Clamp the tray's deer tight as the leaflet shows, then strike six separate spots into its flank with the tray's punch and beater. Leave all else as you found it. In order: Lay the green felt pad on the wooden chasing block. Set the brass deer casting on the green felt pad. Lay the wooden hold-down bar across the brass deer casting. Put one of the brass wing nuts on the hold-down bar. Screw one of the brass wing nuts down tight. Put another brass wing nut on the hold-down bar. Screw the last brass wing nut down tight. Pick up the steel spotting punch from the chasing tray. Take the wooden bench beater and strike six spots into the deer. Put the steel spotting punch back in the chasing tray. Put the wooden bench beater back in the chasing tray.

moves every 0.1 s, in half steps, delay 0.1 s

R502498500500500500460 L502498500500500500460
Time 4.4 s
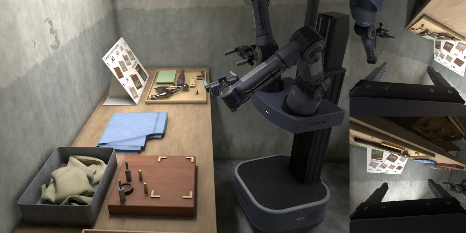C529 R576645675410515459544525414110e614559695 L543626559491507599404526489110e612576508

R489492508502498500460 L487494508497498504460
R466480523502496500460 L463488519493498507460
R439474519512486504460 L444494524481494519460
R415478500523472509460 L438508525469490536460
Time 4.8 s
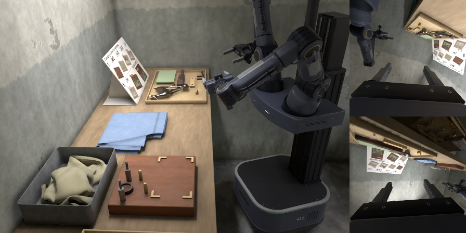C529 R568642678412516454548529417072e615556688 L536625562488513598403518486073e610576510

R408484483530460516470 L440516526457490546460
R413490473535454521500 L442518522451490547460
R419494470538452528500 L445520518449494547460
R422496465540452534500 L447522517447498545467
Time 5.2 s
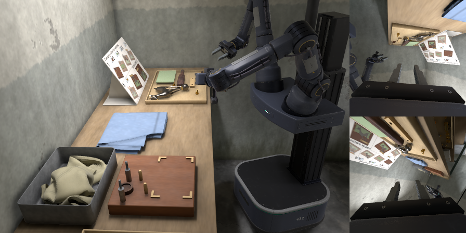C529 R549639673429519432565555448042e612557689 L523629567473539588404478481019e609572516

R425500463539454538500 L447522517445500543500
R425502463539456540500 L447522515442504540500
R424504465538460542500 L450524513440506536500
R423506463540462546500 L450524513439510534500
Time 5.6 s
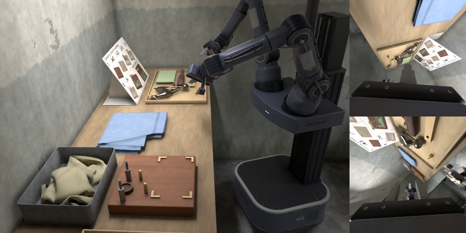C529 R532640665448523417555582488042e604562696 L511634571460562568416446500000e607568525

R425506463541466548500 L450526511439512532500
R425508463543470549500 L452526511437514527500
R423510463545472549500 L452528511436518523500
R423512463548476547500 L452528511435518519500
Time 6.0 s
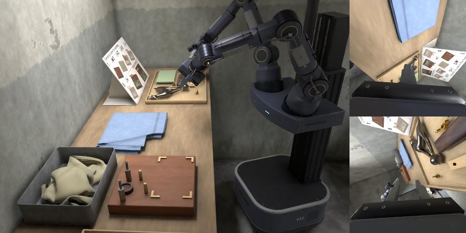C529 R515642657459533415521594526042e594567699 L500640573452578540431438537000e601567538

R425514463552480546500e468514497 L454530508435518513500
R425516463554482544500 L458528508434520509500
R426516467555484538500 L461532506435522505500
R426518465560484535500 L461534506433522500500
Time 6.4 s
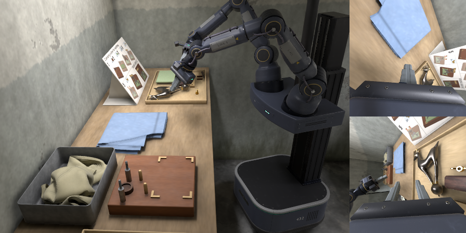C529 R498646649458552425486578562042e587569697 L489647576449586507444461573000e592570558

R428520467562486531500 L463540505438520497500
R430522468563486527500 L463548507442518494500
R428522465565486524500 L469554506456514494500
R427526463568486518500 L481556505476506497500
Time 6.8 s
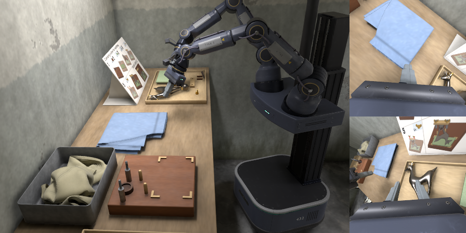C529 R482651642453572449465538586042e577569686 L481657578451585479455497589000e583582575

R427530457563486513500 L492540501492502499500
R428534453551490507500
R442540453534494503500
R466542459516498500500
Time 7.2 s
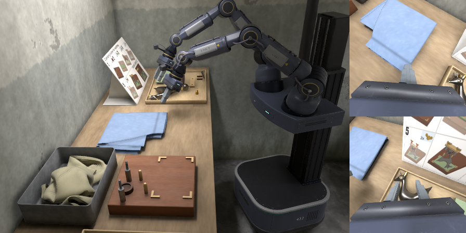C529 R467658632451583473456503590042e564574664 L479662578451584476456500590000e581586578

R485532478506500501500
hold
R502500498
hold
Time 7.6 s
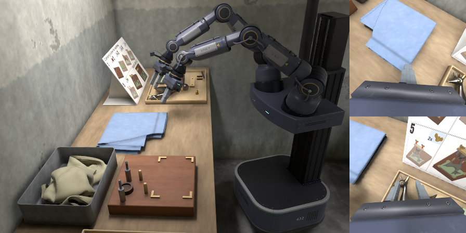C529 R464662629451584475456500590042e561576660 L480662578451584476456500590000e581586578

R502500498 L502500498
hold
hold
R504498499 L505498497
hold
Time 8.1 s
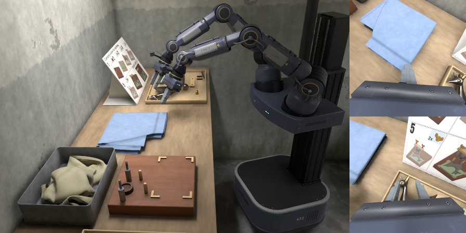C529 R465662629451584475456500590042e561576660 L480662578452584476456500590000e581586578

hold
hold
B501500496
B502499485
L502498500 B503498471
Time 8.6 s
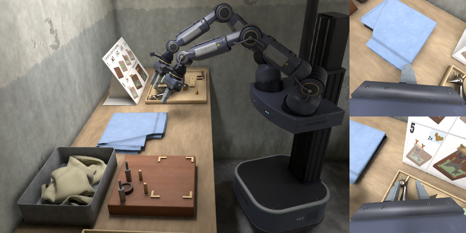C529 R465662631451584476457500590042e562576662 L479662579451584477457500590000e580586579

B505497458
B507497446
B508496436
B509495430
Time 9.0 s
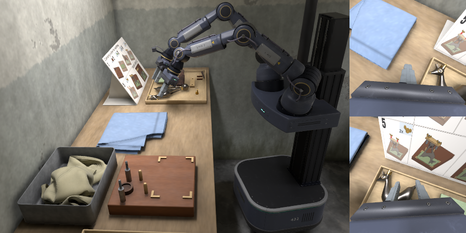C529 R466662657448584483469500595042e568576676 L474662604448584484469500595000e573586591

B509495426
B509495427
B509495429
B508496438
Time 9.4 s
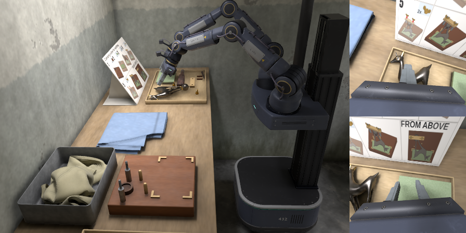C529 R477662697446584495491500600042e579576693 L472662644446584495491500600000e566586609

B507497445
B505497456
B504498471
B502499486
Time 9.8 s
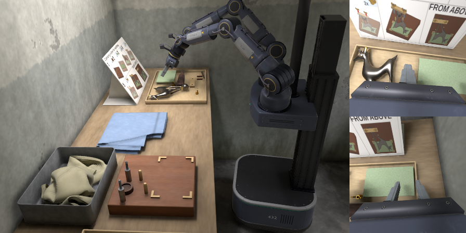C529 R489662723445584503506500600042e588576703 L476662670446584503506500600000e564586621

hold
hold
hold
hold
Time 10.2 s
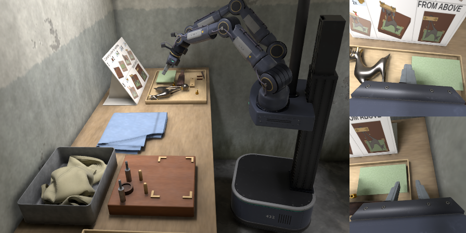C529 R490662725445584504507500600042e589576703 L477662673446584504507500600000e564586622

R488506510
R475516521
R468522524
R471524522
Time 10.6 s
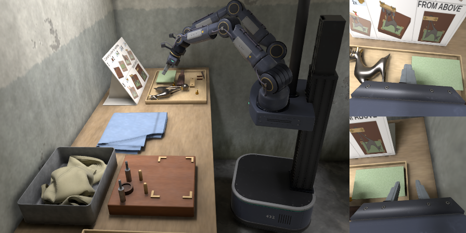C529 R485666729446584504507500600042e585582705 L477662673446584504507500600000e564586622

R473528520
R477532519
R484534510
R493530503
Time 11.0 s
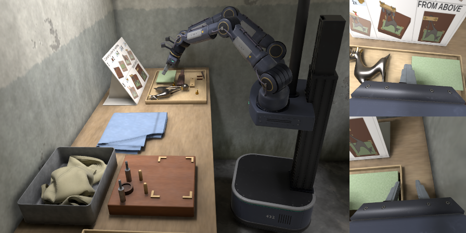C529 R480673733446584503507500600042e580590707 L477662673446584504507500600000e564586622

R498516500
R501504496
R502498486
R501498478 L501502496
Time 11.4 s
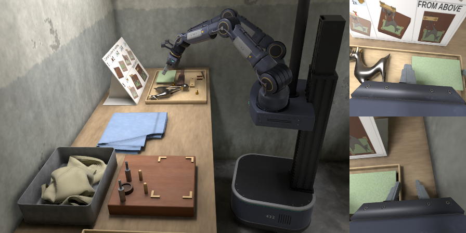C529 R480675732445584504507500600041e579591707 L477662673446584504507500600000e564586622

R501498482 L497516490
L494534485
R500500500 L494546485
R500502500 L495548489
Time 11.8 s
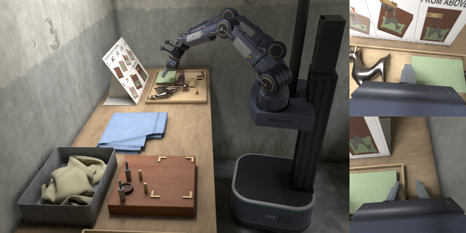C529 R479675730445584504507500600042e578590706 L476669671446584504507500600000e563588622

R502504500 L499542494
R502502498 L501532496
R503500494 L501520504
R501498490 L502506512
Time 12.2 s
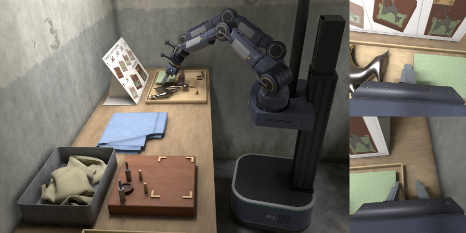C529 R480676730445584504507500600042e578591706 L475676671446584504507500600000e561591624

R500498488 L504498517
R500498486 L504498515
R500498484 L504498513
hold
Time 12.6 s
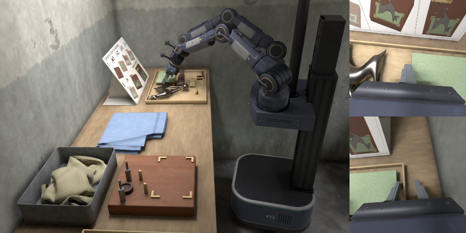C529 R480676729445584505508499600040e578590705 L475676673446584503507501600000e561593625

hold
hold
hold
hold
R501472478 L505472495
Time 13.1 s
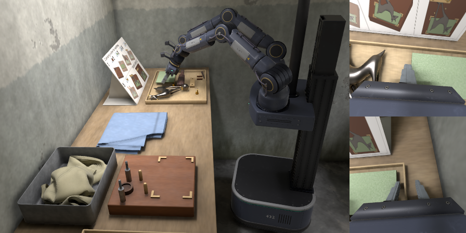C529 R480676729445584505508500600041e578590705 L475676673446584503507501600000e561593626

R503446464 L505446479502502500500
R509432439500504500500 L501430452502508502500
R516436415500512500500 L498436431502514500500
R525444400498520500500 L492444418502520500500
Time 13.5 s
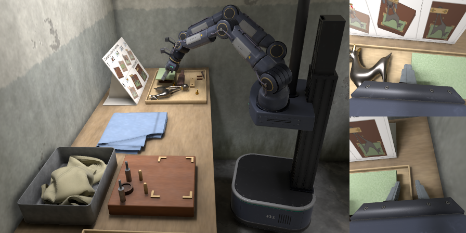C529 R481666721446584506510499599041e581580696 L475666666446584505510501599000e563582616

R533452396498524500500 L486452413502526500500
R536460390498526500500 L486458413502528498500
R536462388498528500500 L486462413502528498500
R532466393500526500500 L487466419502528500500
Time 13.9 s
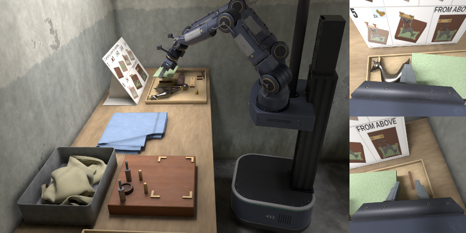C529 R488657700448584516528500596041e587568673 L472657647448584515528501596000e560572595

R528470403500522500500 L491468426502526500500
R522474418498516500500 L497472439502518500500
R513480439498510500500 L501478454502510500500
R507490467 L503488478500504500500
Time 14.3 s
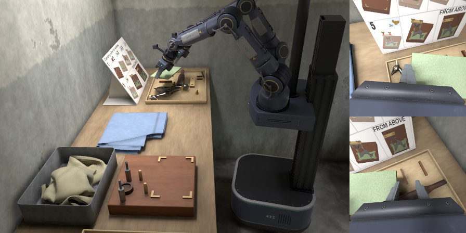C529 R493651682450584523542500591041e591566657 L470651632450584523542500591000e559568579

hold
hold
hold
R501496496
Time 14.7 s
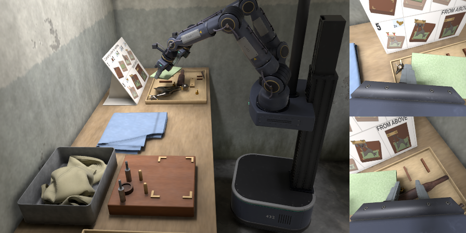C529 R493650679451584524543500590041e592566656 L469651630451584523543500590000e559568578

hold
B500505506
B500514518
B500525531
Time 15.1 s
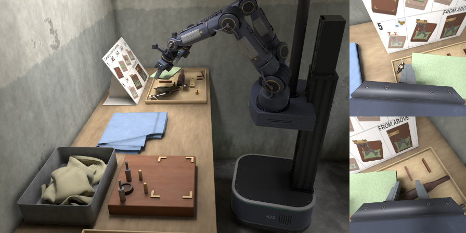C529 R491650674450584522541500591041e590566653 L469650624450584521541501591000e559568574

B500535544
L503498496 B500543554
B499549563
B498553569
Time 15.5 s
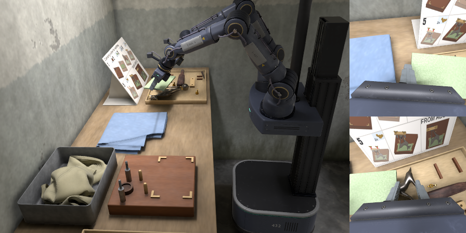C529 R479650632448584514526500596041e581566627 L465651579447584514526500597000e563568545

B498558574
B498560576
B498558575
B498556572
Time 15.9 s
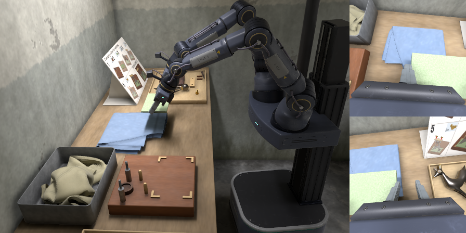C529 R475650571446584502504500600041e574566589 L473651516446584502504500600000e575568505

B499552567
B499545558
B499538549
B500529537
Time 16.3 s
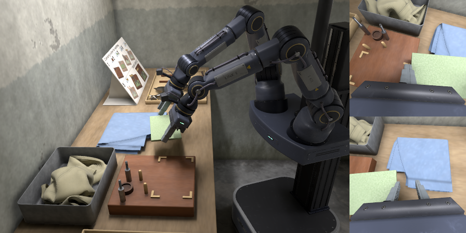C529 R481650522446584493486499599041e576566558 L489651468446584492486500599000e592568475

B500520526
B500509512
hold
hold
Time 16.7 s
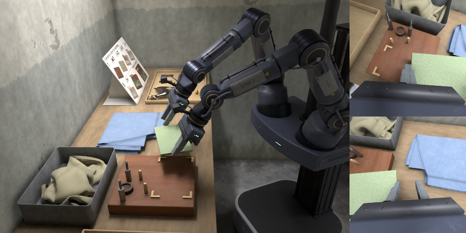C529 R484650510447584490481500598041e577566550 L494650456446584490481500598000e597568468

hold
hold
hold
hold
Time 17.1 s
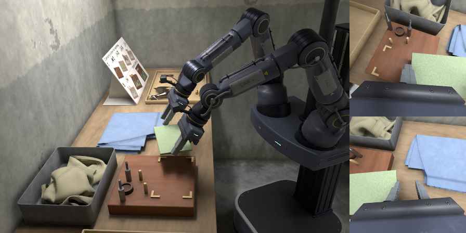C529 R484650510447584490481500598041e577566550 L494650457447584489481500598000e597568468

R505498479500500500500 L505496479500500500500
R509496455 L507496454
R514498433500504500500 L504498434500506500500
R521500424500512500500 L499500423500512500500
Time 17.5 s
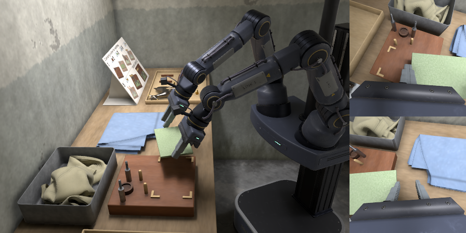C529 R485650502447584491483500599041e578569545 L495650448447584490483501599000e598570463

R531506426500520500500 L493506424500520500500
R539512429500528502500 L487512425500528500500
R537522437498528502500 L485522437502528500500
R532530448498522500500 L489528452502522502500
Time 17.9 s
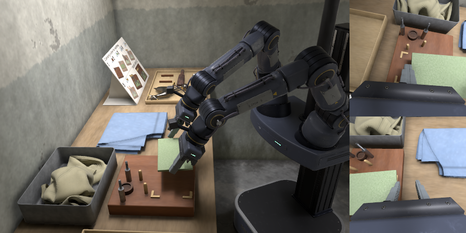C529 R493654485446584502503500600041e584578530 L492654430446584501502500600000e596579449

R519534468500514500500 L494532471500514502500
R509532483 L500532488
R503518494 L500520498
R502504500 L501506504
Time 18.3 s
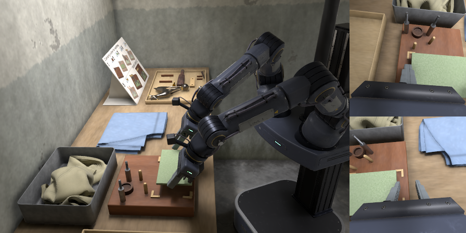C529 R494660482446584505507499600041e585584525 L491660427445584503506500600000e595585444

hold
hold
hold
R489512505499500508500 L489512508501502506500
R479528507500502514500 L476528511502502514500
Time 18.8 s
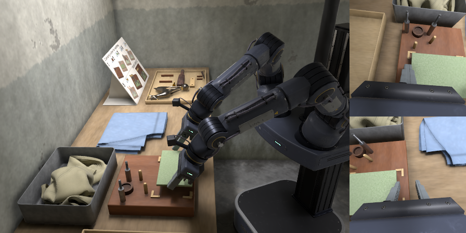C529 R494660482445584504507499600041e585584524 L491660426445583503506501600000e595586444

R483536506500502514500 L480536509500502512500
R495530503499500508500 L493532507501500508500
R502522502 L501522506
R502514502500500502500 L503516505
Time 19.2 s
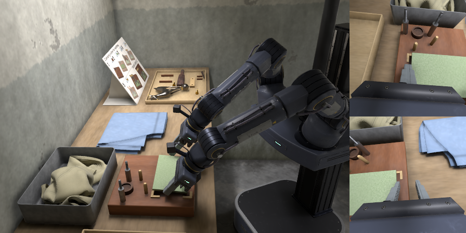C529 R491667483439579505508500600041e587589520 L487667427439579504507500600000e594590441

R502510502 L501510504
R503506505 L502506502
R507506505 L506506501
R512504502 L512506502
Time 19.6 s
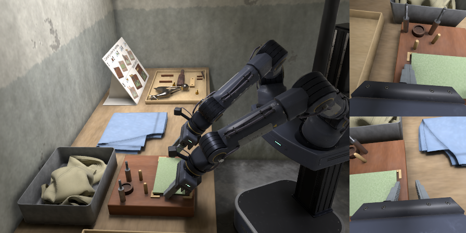C529 R492669483438578505509500600041e587589520 L487669427438578504507501600000e594591440

R516500500500498498500 L518504503501502496500
R518498503501498496500 L518498503499502496500
R516498502499500494500 L516498502499500496500
R512498500 L514498504499500496500
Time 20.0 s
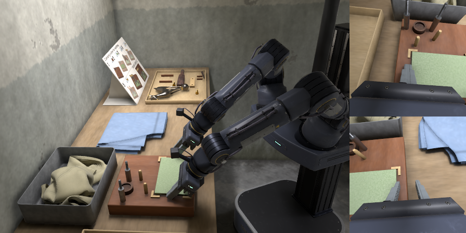C529 R495670483440580505508499600041e589588520 L490670426440580504508501600000e595589440

R508498499499500496500 L510498503501500496500
hold
hold
hold
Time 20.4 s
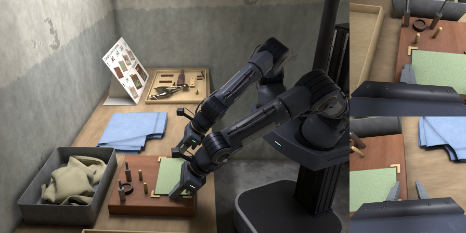C529 R496670483442581505508500600041e588588521 L491670426441581504508500600000e596589440

R503498507 L502498498
R502496512 L501498492
R502494516 L500496488
R500490516 L499488490
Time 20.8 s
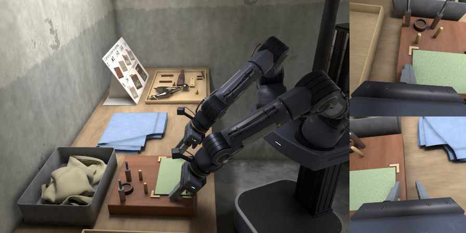C529 R496669485442581505508500600042e588586522 L492670425441581505508500600000e596590440

R499468518 L503460496
R498446528500500502517 L512430502
R495446562496504501500 L540412514502500498500
R490458596492506499500 L570410522505502495500
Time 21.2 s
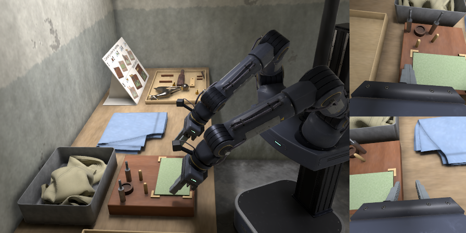C529 R495661492441581504509501600044e590579527 L495658425442581505508499600000e601583441

R485468617488512498500 L595416528507504491500
R485476621484516500500 L611434532509504491500
R486482621480518497500 L622450534511504492500
R486484621478520497500 L624464536513506492500
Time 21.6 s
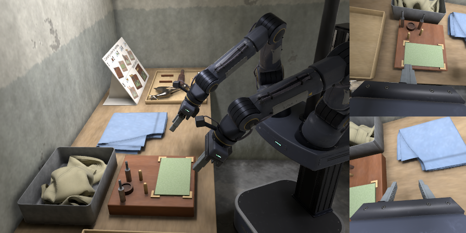C529 R492655517443582501519512597059e588566542 L518643431446584511510493599000e621568445

R486488621479520495500 L610482534511506492500
R486492623479520493500 L593498528
R486494625481522491500 L560520519503502496500
R486494625481522489500 L529534510
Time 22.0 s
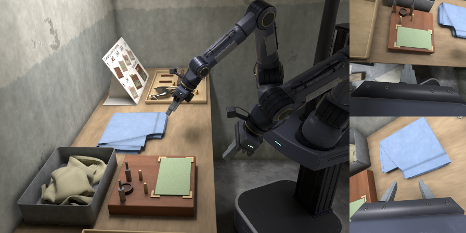C529 R489653543446584496534526590059e582558561 L537642436450585517512488598000e635562450

R488496624484522488500 L508528503
R490498622486522484500
R491498620486522482500
R488500622489524480500
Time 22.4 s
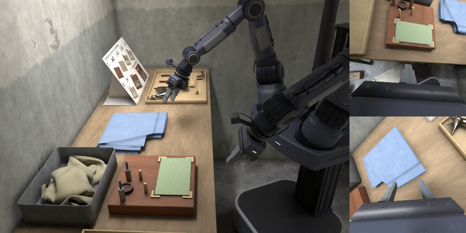C529 R486653569455589494552531580059e577556581 L537646436450585518512487598000e634563449

R490502624491526478500
R490504622491526477500
R490504622494526475500
R492506622496526473500
